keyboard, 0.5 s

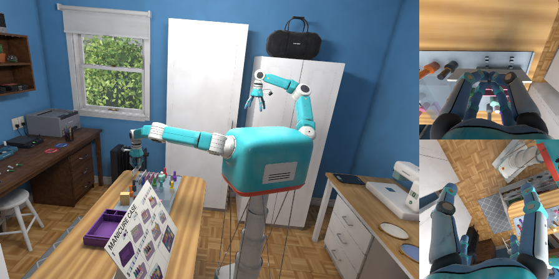R 331 301 1602, 0 100 0, -93 0 -36, 126, tips 0 -73 123, 72 0 123, 0 72 123, -72 0 123. L -415 705 1408, -1 100 -1, -67 1 74, 4, tips 0 9 123, 9 0 122, 0 -9 123, -9 0 122. Base. Camera 824, 3 33 95, 100 -8 0

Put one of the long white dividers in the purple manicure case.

L> a5 r19 s109 x4
